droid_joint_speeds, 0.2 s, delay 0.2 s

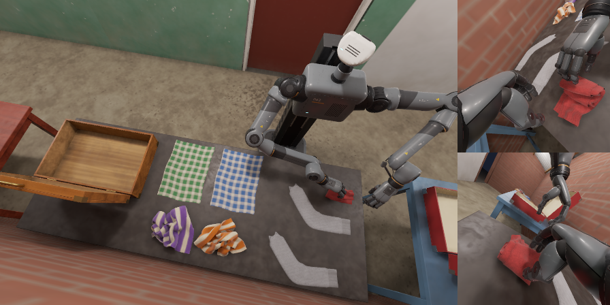R joints 48 34 -77 108 35 -24 21, 452 165 826, 10 38 -92, 25 89 39, 46, tips 17 15 124, 26 78 125, 6 78 125, -15 78 121. L joints 9 107 -30 132 76 -28 20, 482 309 901, 0 0 -100, -87 48 0, 40, tips 17 -18 123, 26 -75 124, 6 -75 124, -15 -75 121. Torso joints 616. Base. Camera 830 -405 1999, -39 -4 -92, -16 99 3

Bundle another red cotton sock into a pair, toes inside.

[-0.03, -0.02, -0.01, -0.05, -0.02, 0.03, -0.02, 0.51, 0.000, 0.000, 0.000, 0.000, 0.000, 0.000, 0.000, 0.000, 0.000, 0.000, 0.000, 0.000, 0.00, 0.00, 0.00, 0.00, 0.00, 0.00, 0.00, 0.59, 0.000, 0.000, 0.000, 0.000, 0.000, 0.000, 0.000, 0.000, 0.000, 0.000, 0.000, 0.000, 0.000, 0.000, 0.000, 0.00]
